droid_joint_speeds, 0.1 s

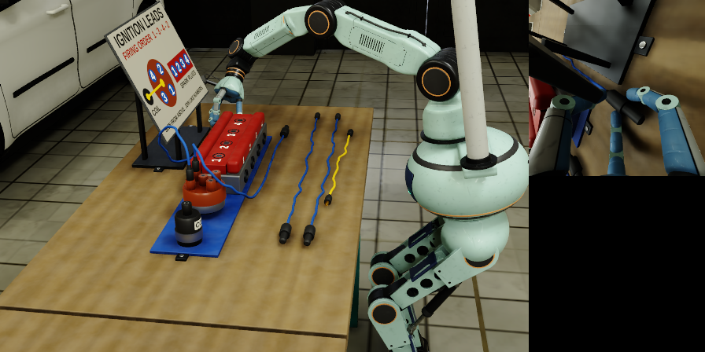R joints 26 57 55 53 79 58, 616 -112 21, 19 72 -67, -16 -65 -74, 34, tips 0 -25 146, 22 12 146, -22 12 146. Torso joints 211. Base. Camera 130 1872 770, 16 -89 -42, -99 -16 -3

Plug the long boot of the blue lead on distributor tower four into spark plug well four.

[0.00, 0.00, 0.00, 0.00, 0.00, 0.00, 0.81, 0.000, 0.000, 0.000, 0.000, -0.010, 0.000, 0.000, -0.009, 0.000, 0.000, 0.000, 0.000, 0.00]
